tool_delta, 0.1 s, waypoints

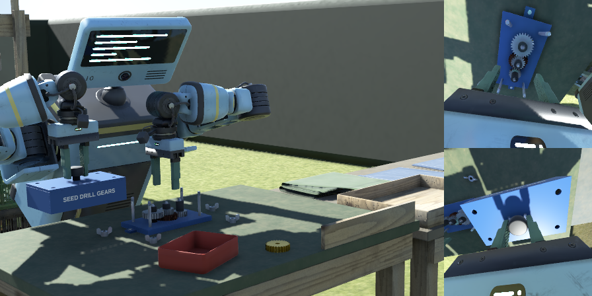R -357 311 1700, 0 100 2, -76 1 -65, 35. L -158 378 1885, 0 100 0, -66 0 75, 72. Base. Camera 490, 0 15 99, 100 2 0

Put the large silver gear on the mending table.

R500500499500500499490 L512500503 B500500500
